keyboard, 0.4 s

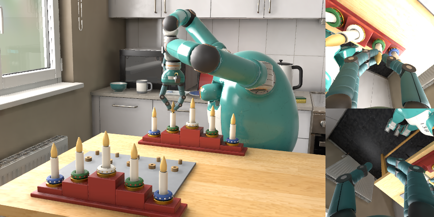R 38 218 1850, 1 100 1, 55 0 -84, 34, tips 0 -26 146, 12 24 146, -12 25 147. L 42 306 1550, -1 100 0, -98 -1 -18, 7, tips 0 12 145, 12 -11 147, -12 -13 146. Base. Camera 467, 0 20 98, 100 -1 0

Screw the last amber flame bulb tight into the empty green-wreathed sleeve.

L> w2 e50 x7
